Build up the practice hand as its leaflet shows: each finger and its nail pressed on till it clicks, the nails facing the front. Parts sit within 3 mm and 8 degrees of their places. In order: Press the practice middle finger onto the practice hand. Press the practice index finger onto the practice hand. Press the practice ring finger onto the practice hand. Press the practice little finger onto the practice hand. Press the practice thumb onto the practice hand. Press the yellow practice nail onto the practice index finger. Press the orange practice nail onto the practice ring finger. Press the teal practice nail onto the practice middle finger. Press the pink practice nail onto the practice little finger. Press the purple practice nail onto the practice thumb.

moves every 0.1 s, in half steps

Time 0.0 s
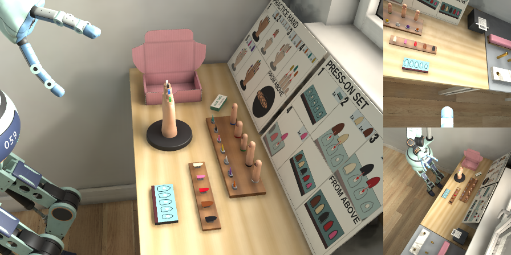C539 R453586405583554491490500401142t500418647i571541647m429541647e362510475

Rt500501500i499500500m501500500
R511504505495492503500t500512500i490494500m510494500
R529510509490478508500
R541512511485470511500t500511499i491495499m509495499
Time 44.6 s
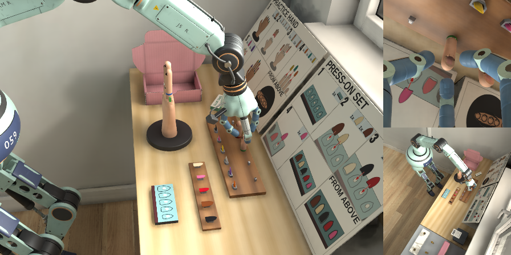C539 R540670453527596505485500599033t500476647i521512646m479512647e448566452

R502530500
R500528500
R500518500
hold
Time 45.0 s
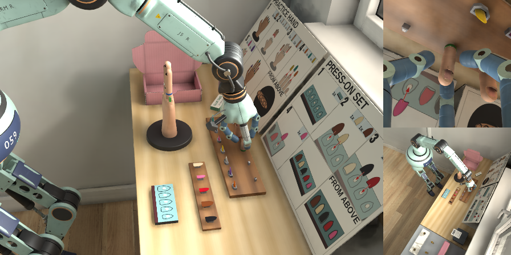C539 R541675453527596505485500599033t500476647i521512646m479512647e450570452

hold
Rt500505500i496498500m504498500
hold
Rt500506500m505498500
Rt500505500i496498500m505498500
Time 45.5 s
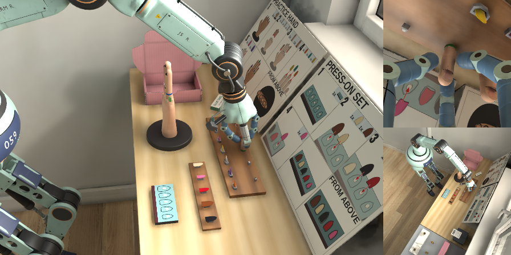C539 R540675453527596505485500599024t500481647i518510646m482510647e450570452

Rt500505500i496498500m504497500
Rt500505500i496498500m504497500
Rt500505500i496498500m505497500
Rt500505500i496498500m505497500
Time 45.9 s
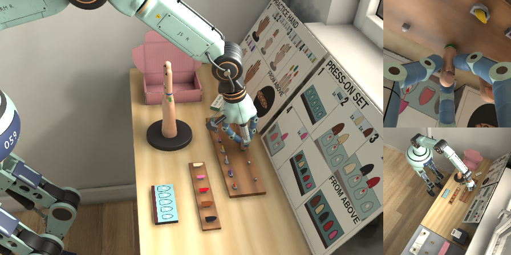C539 R540675453527596505485500599015t500486647i514508647m487507647e450570452

Rt500503499i498498499m503498499
Rt500507496i491495495m509495494
Rt500511493i486491491m515492490
Rt500513493i484491490m516491490
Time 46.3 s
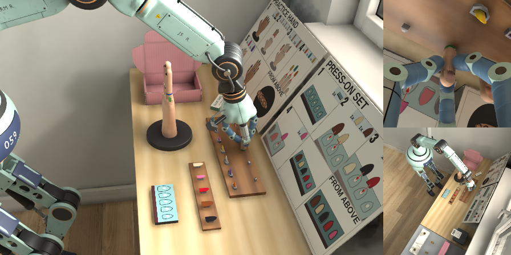C539 R540675453527596504485500599011t500488646i513508646m489506646e450570452

R500498500
R500486500m514492491
R500474500
R500460500
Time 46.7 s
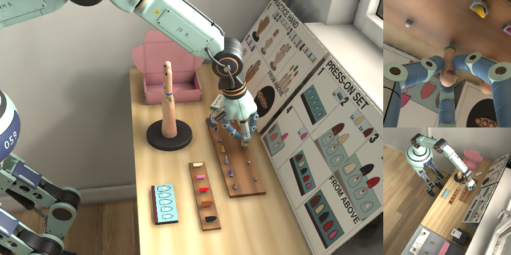C539 R540671453527596504485500599011t500488646i513508646m489506646e449568452

R500448500
R500434500
R502422500
R502426500
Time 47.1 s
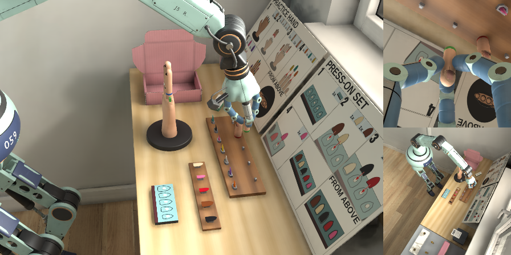C539 R540656453527596504485500599011t500488646i513508646m489506646e446560452

R500438500
R500466500
hold
hold
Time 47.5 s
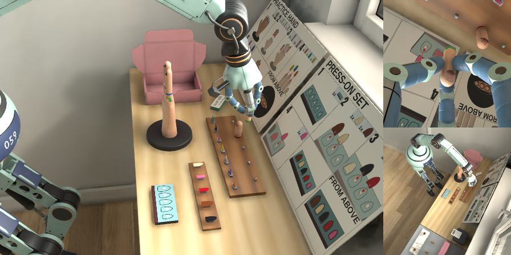C539 R540650453527596504485500599011t500488646i513508646m489506646e444556452

hold
R483478502500500502500
R466456505i485490490m514493492
R451434507499498504500
